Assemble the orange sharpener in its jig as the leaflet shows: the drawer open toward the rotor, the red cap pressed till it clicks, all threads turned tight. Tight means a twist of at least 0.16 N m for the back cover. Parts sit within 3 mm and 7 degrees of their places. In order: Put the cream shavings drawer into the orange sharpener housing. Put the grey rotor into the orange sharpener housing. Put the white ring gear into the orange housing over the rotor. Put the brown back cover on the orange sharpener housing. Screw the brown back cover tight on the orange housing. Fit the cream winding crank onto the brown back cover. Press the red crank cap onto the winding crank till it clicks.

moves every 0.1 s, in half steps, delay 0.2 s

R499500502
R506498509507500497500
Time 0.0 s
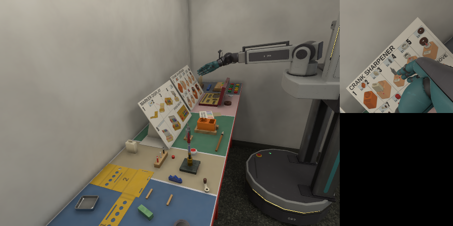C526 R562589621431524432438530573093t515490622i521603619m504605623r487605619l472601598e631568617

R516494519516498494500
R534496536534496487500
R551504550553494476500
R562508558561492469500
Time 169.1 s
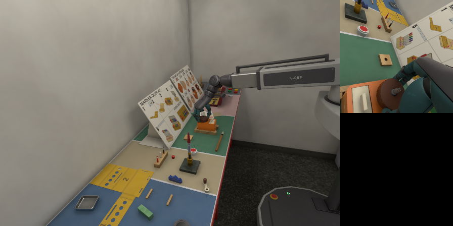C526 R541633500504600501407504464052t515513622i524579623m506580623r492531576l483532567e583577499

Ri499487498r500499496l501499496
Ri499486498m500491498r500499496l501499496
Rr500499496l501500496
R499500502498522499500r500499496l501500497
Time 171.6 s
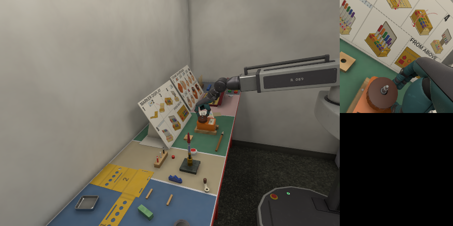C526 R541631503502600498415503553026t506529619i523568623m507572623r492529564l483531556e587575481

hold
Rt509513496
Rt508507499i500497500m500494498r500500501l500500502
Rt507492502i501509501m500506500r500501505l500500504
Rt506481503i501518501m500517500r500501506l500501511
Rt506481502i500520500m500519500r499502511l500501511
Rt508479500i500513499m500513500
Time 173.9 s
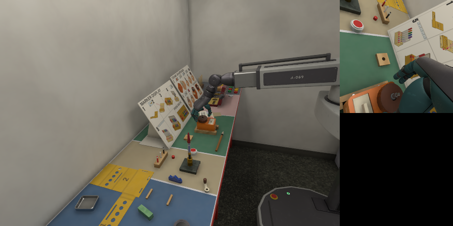C526 R539629495512598518410519460069t515506622i524589623m506589623r491532578l482532570e578570489

R500510503489406485500
R499512504492422487500
R500512503492444490500
R500510503496466492500
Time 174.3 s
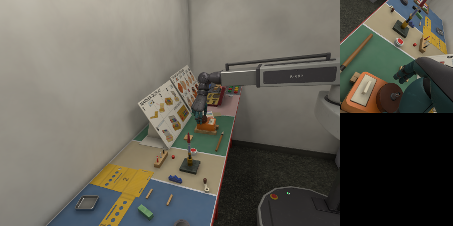C526 R539630496509598519457521412069t515506622i524589623m506589623r491532578l482532570e564572499

R499506502498482496500
R499504502
hold
hold
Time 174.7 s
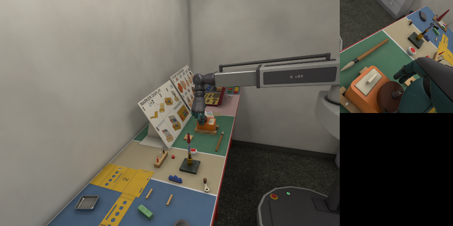C526 R540632496509598518473520406069t515506622i524589623m507589623r491532578l482532570e560573501

hold
R502496504t500502500i500495500m500497500
R504494508t500506500i500493500m500493500
R504494508t500509500i500493500m500494500
Rt500508500i500494500m500495500
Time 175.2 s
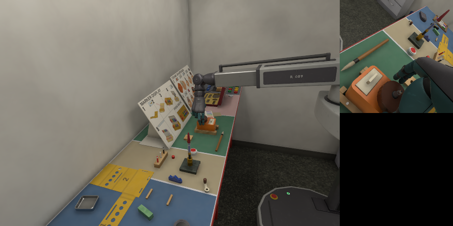C526 R540631496509598518473520406063t515508622i524585623m506586623r491532578l482532570e560573502

R500500500t500501500m500495500
Rt500498500m500498500
Rt501508499i500494500m500495499r500499497l501500498
Rt501518497i499490499m500492498r500499496l502499496
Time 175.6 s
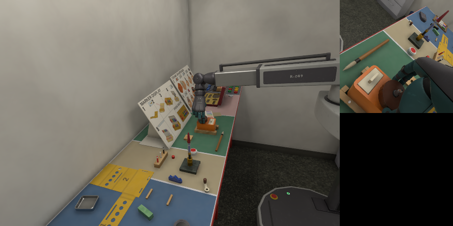C526 R540631497509598518473520406054t515512622i524580623m506580623r491532578l482532570e561573502

Rt501520497i499489500m500491498r500499496
Rt501522496i499485499m499488498r500499496l502500496
Rt501522495i499485498m499487497r500499496l502500496
Rt501523495r500499496l501499496
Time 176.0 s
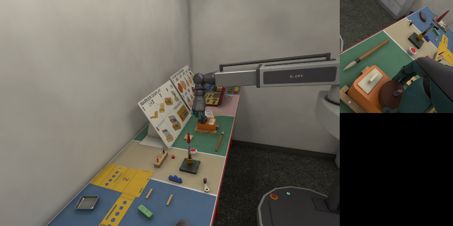C526 R540631497509598518473520406050t515514622i524578623m506578622r491531575l483531566e561573502

Rm500489498r500499496l501499496
Rr500499496l500499496
Rr500499496
Rr500499496l500500498
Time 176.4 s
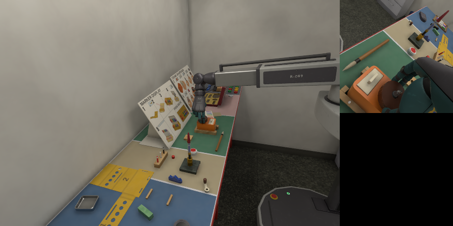C526 R540631497509598518473520406049t515513622i524577623m506578623r492529570l484530560e561573502

R500500503497498500500r500500496
R501502506493498503500
R503502510490500503500r500500496l500501499
R503502510489500505500
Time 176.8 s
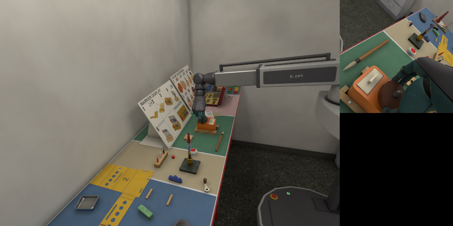C526 R541631497508598516474518405049t515513622i524577623m506578623r492529567l483530558e561573503

R503502510489500505500
R503502510489500505500
R503502510490500503500
R501502508490500503500
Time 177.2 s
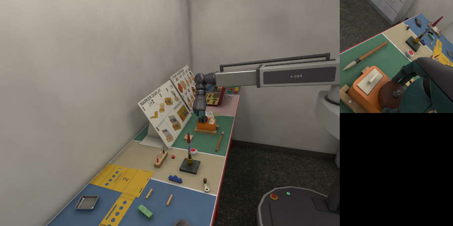C526 R541631498505600509473509404049t515513622i524577623m506578623r492529564l483531556e563575508

R501502506493500503500
R502502504496500502500
hold
hold
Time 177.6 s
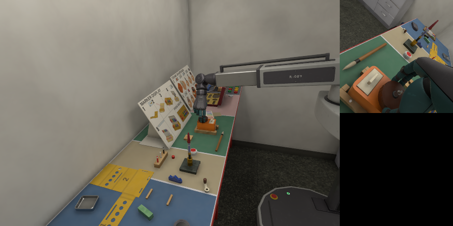C526 R542632499502600503473504404049t515514622i524577623m506578623r492529564l483531556e564576511

hold
R499502502500506500500t502526493i498485498m500487496
R499502502500514500500
R499502502500516500500
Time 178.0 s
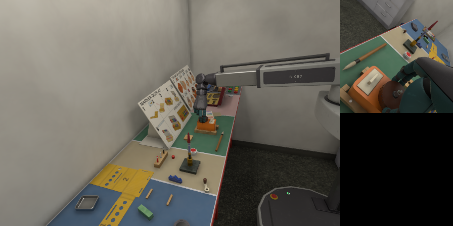C526 R542632499502600503471504404049t514514622i524577623m506578623r492529564l483531556e565577511

R499504502500516500500t503526494
R499504502500516500500
R499502502500516500500t505525494
R498502503500518500500
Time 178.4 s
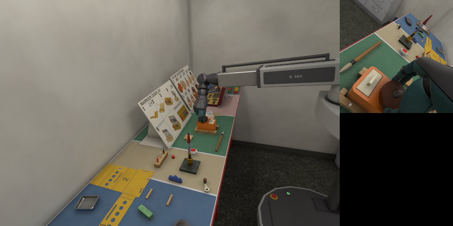C526 R542632499503600503460504408049t512515622i524577623m507579623r492529564l483531556e568577511

R496504502500518500500t509525494m499485497
R499500502500496500500
R499500502t511525494i497485498
hold
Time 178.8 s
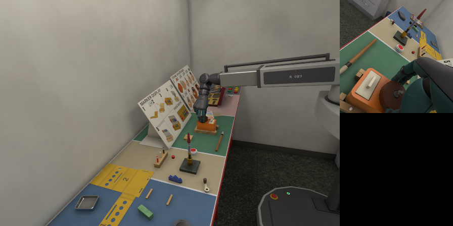C526 R542632500503600503455504411048t510515622i525576623m507579623r492529564l483531556e569576510

Rt510526493
hold
Rt508518497i498489499m499489498
Rt502505500i499497500m500497500r500500499
R499502502500500500500t500499500i500501500m500501500r500500501
R499502502500498500500r499500500
Rt500499500i500501500m500501500r500500499
Rr500500499
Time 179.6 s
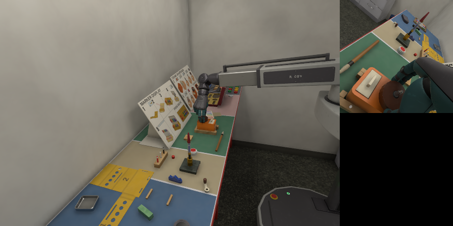C526 R542632500503600503458504409052t512513622i525579623m507581623r492529565l483531557e568577511

R500498500500502500500t500497500i500503500m500503500
R500486500500504500500t501494499i499509499m499507499r500500503l500500502
R499474502t502496500i499508500m499506500l500500509
R497462500t502498500i499504500m499503500r499502509l500500506
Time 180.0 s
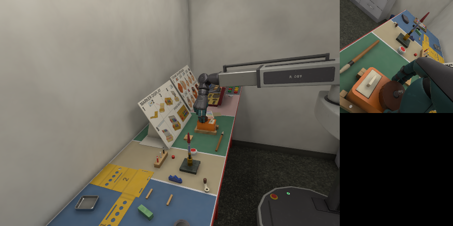C526 R542631500503600503457504410059t512510622i525583623m507584623r492529566l483531557e569576510

R498460499t502501500l500501509
R500468500m500499500r500501505
R499480502r500501503l500501506
R499490502r500501503l500501502
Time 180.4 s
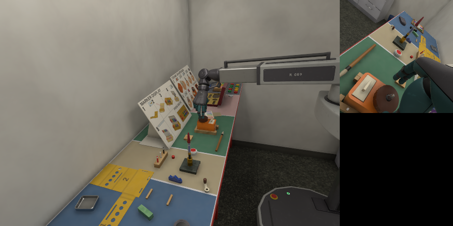C526 R542623499503600503457504410064t514508622i524587623m506587623r491530575l482531567e569569510

Rl500501502
Rl500501502
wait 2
Rt501498501i499503500m499494499
Rt500492501i496509498m498477493
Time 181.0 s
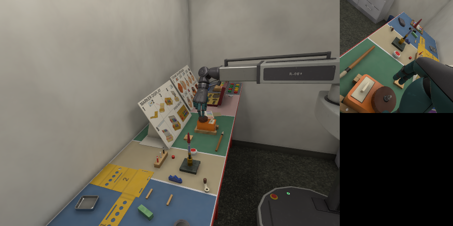C526 R542622500503600503457504410063t515509622i524587623m506587623r491531578l482532570e569568510

Rt500486501i494513497m499462480
Rt500485499i494513496m500463472
Rt500489499i495508497m500476477
Ri498505498m500488485
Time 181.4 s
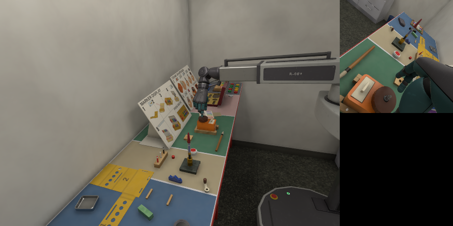C526 R542622500503600503457504410064t515496623i519599620m505550605r491531578l482532570e569568510

Ri499501500m501495492
Rm501497494
R500496500500502500500t500502500i499498501
R501484491502504501500t500506500i499495501
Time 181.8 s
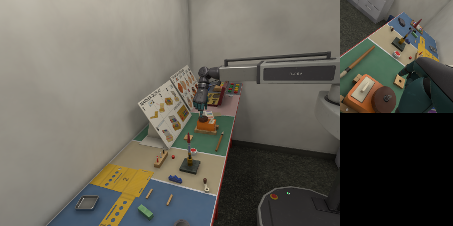C526 R542622500503600503457504410066t515490622i516603619m506538589r491531578l482532570e569568510

R502470477500508503500t500509500i499493502m500499499
R499454446501518506500t501510500i500491502
R496444419503530507500t500510500
R492444397504536505500t500511500i500493502
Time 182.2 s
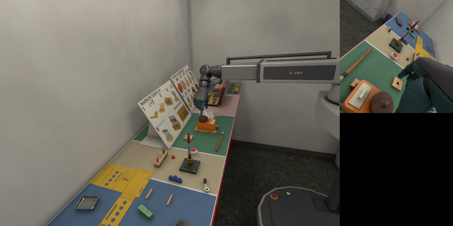C526 R542616494501600504450504414052t515499622i515596621m506536587r491531578l482532570e572563504

R487448386502538504500t500511500i500495501
R485454382500538503500t500509500i500493501
R484458376499538502500t500506500i500492501
R484464376499540502500t500504500i500490501
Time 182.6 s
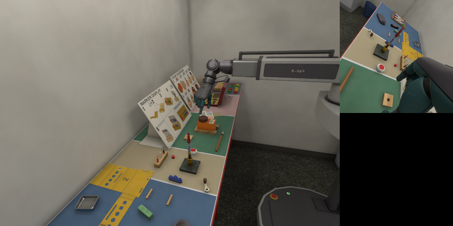C526 R539606474500600506431504428037t515510622i515589622m506536587r491531578l482532570e577555486

R485470375499540502500t500504500i500492500
R486476373498540503500t500504500i500491500
R488482374496540502500t500505500i500493500
R489490373497540500500t500506500i500497500
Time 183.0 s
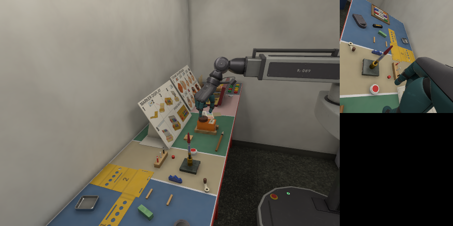C526 R536599448501600506413504451026t515517622i515577623m506536587r491531578l482532570e581549459

R489500373497540500500t500497500i500497500
R491512374496540502500t501504499i501490499m500499498r500499498l501500499
R495524377495538504500t500501500i499499500m500501500r500500499l500500501
R496542383496538502500t500502500i499500500m500500501l500500501
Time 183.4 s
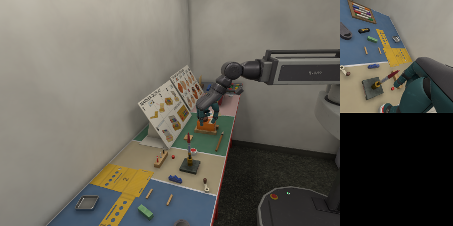C526 R533598417502600505402503482018t515520622i516569623m506536586r491531578l482532570e583548425

R498562391496538502500t499502500i499505500
R497582403497536505500t500502500i500502500
R499594421497534505500
R498600443496530502500
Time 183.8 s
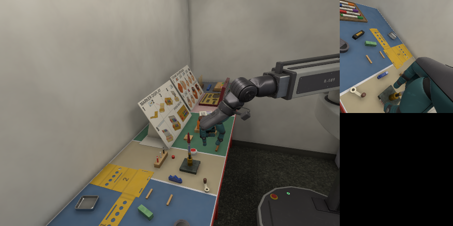C526 R532610393501600503400501509016t515523622i515571623m506536587r491531578l482532570e584559401

R498596462496526502500
R498582479498520503500
R499568487499516502500
R499548494499510502500
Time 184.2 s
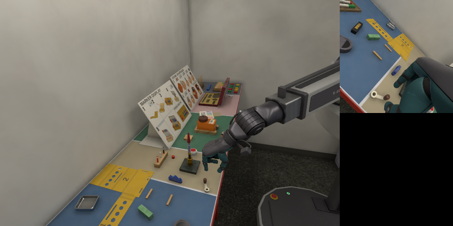C526 R532630384499600501404499528015t515524622i515571623m506536587r491532578l482532570e583575389

R498530499499506502500
R499514502
hold
R499500502
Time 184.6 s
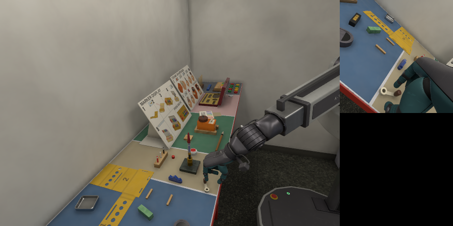C526 R532638383498600501406498533015t515524622i515571623m506536587r491532578l482532570e582582386

hold
R496502502
R490508503
R482518502
R476532503498498499500
R473542503
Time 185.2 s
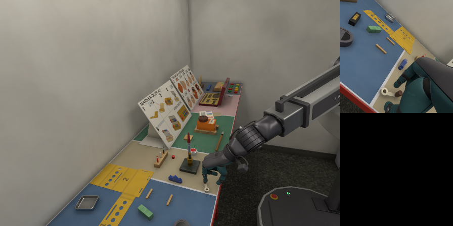C526 R530640383498600501406498533015t515524622i515571623m506536587r491532578l482532570e580583386

R482540502
R492534501
R498524503
R498512503500500500500
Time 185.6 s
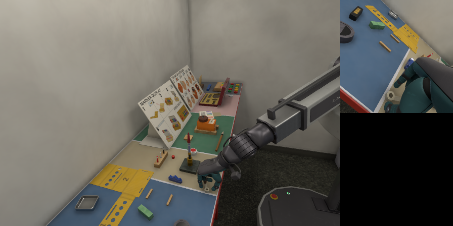C526 R526648383499600500405499532015t515524622i515571623m506536587r491532578l482532570e576591386

R500506503
hold
hold
R498504503i500499500
Rt500503500i500496500
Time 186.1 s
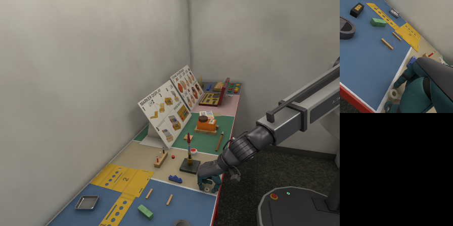C526 R526649383499600500405499532015t515524622i515571623m506536587r491532578l482532570e576592386

Rt499504500i500494499
R499504504t500504500i501494499
Rt500505500
Ri500501500
Rt499505500
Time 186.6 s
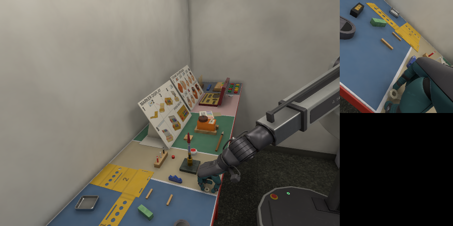C526 R526649383499600500405499532010t516525622i516564622m506536587r491532578l482532570e576592387

Rt499506500
Rt499506500i499502501
Rt499507499
Rt500507499i500505500
Rt500507499
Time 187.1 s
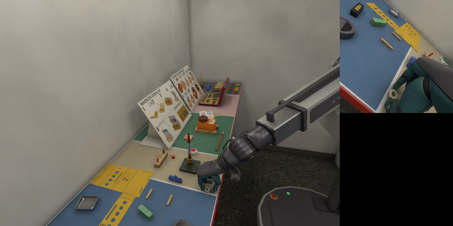C526 R526649383499600500405499532009t515528623i515567623m506536587r491532578l482532570e576591387

hold
Rt500506500
hold
Rt500505500
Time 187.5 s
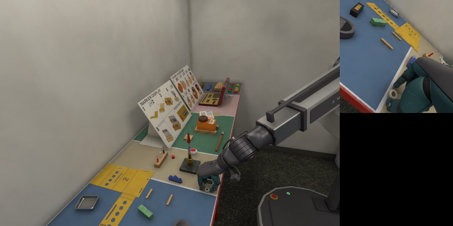C526 R526649383499600500405499532007t515532622i515571623m506536587r491532578l482532570e576592387

Rt500506499
Rt500506499
Rt500507499
hold
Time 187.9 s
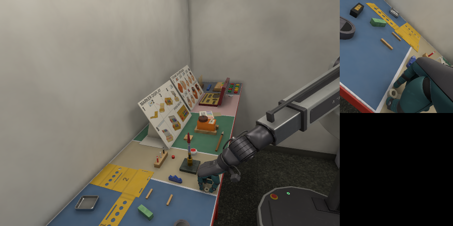C526 R526649383499600500405499532005t515534623i515571623m506536587r491532578l482532570e576591387

hold
Rt500505500
hold
Rt500505499
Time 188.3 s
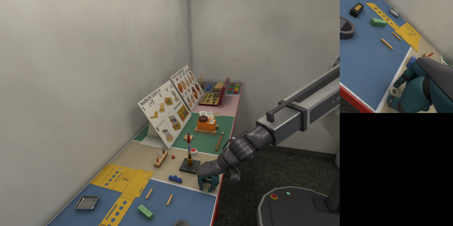C526 R526649383499600500405499532002t515537623i515571623m506536587r491532578l482532570e576592387

Ri500498500
Rt500506497i500491499m500499498r500499498l501500499
Rm500498496r500499496l501500497
Rt501512495i502487498m500498496l501499496
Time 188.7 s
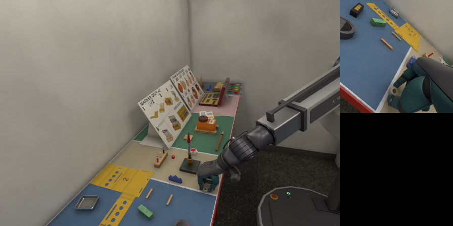C526 R526649383499600500405499532000t515538623i515569623m506536587r491531578l482532570e576592387

Rt502519492i503483496m500498496r500499496l502499496
Rt502518493m500498496r500499496l502500496
Rm500498496r500499496l502500496
Rm500498496r500499496l501500496
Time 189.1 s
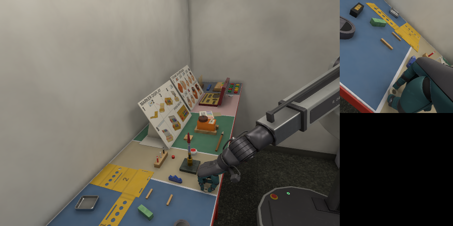C526 R526649383499600500405499532000t515538622i516565623m506534583r492530573l483531565e576592387

Rm500499496r500499496l500499496
Ri501485497m501499496r500499496l500499496
Rm501499496r500499496l500500497
Rm500499496r500500496
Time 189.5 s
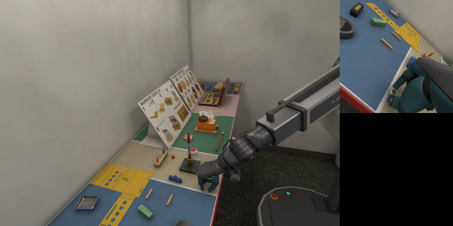C526 R526649383499600500405499532000t515538622i516566623m506533580r492529569l483530559e576592387

R499492504m500499496r500500496
R500476507m500499496
R506454526500502500500i502486497m500499496r500500497l501500500
R514436556500506500500
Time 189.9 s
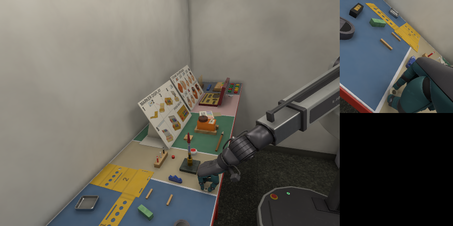C526 R526647383499600500405499532000t515538622i515565623m507532576r492528565l483531557e576590387

R521434585500508500500m500500496
R519442606502512501500
R514450617502514501500
R510458619502514501500
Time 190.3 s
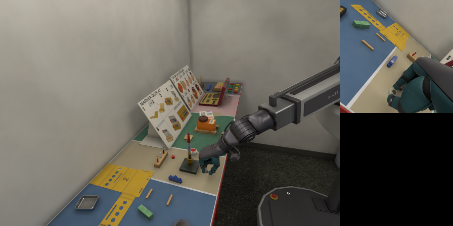C526 R530634399498600501407498538000t515538622i515565623m507532571r492528565l483531556e581579399

R507464622502516501500
R503466624502518501500
R501470625503518500500
R498470628503518500500
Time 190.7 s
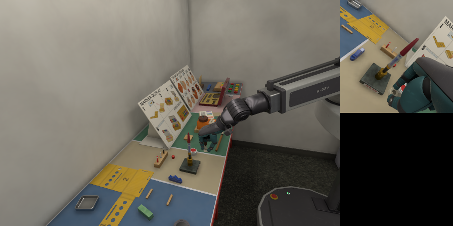C526 R533626424497600501412497548000t515538622i515565623m507532571r492528565l483531556e584572417

R499474626502518501500
R498476628503518502500
R500478629504516501500
R504480627503516500500
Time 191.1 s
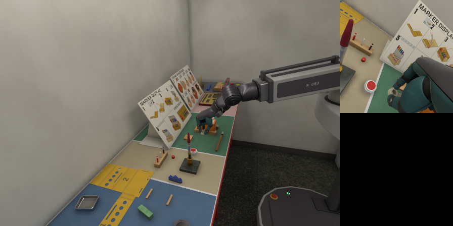C526 R533620451497600502419497559000t515538622i515565623m507532571r492528565l483531556e584567436

R509482631502516501500
R514484627502516501500
R518492620503514500500
R524500609504512501500
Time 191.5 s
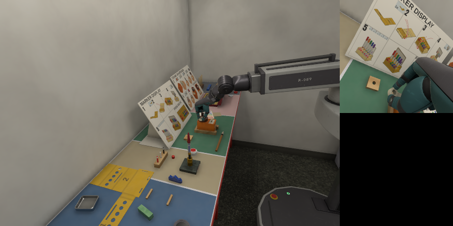C526 R536616478497600502426496567000t515538622i515565623m507532571r492528565l483531556e584564454

R525512590
R524522570
R517526546
R508524523
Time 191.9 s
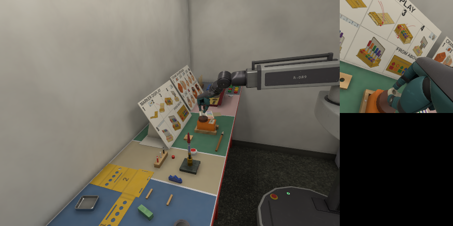C526 R541618497497600504430495571000t515538622i515565623m507532571r492528565l483531556e588566468

R501518508
R499510504
hold
hold
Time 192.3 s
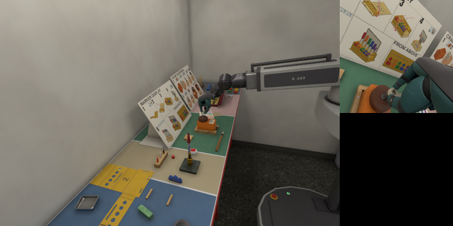C526 R543621500497600504430495571000t515538622i515565623m507532571r492528565l483531556e589569470

hold
R498502499
R497506498498498499500
R496510499
R497512500
R497510500
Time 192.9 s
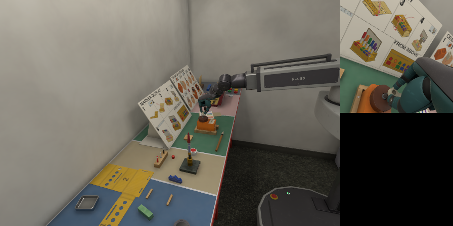C526 R543622499497600504429495571000t515538622i515565623m507532571r492528565l483531556e588570471

R499508502
R499508502t503518492m500500499
R499508502
R499506502
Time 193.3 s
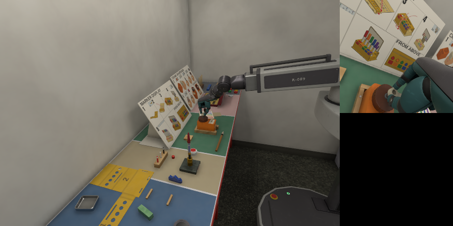C526 R542624499497600504429495570000t515538622i515565623m507532571r492528565l483531556e588571471

R500506500
R500508500
R499510502
R499508502
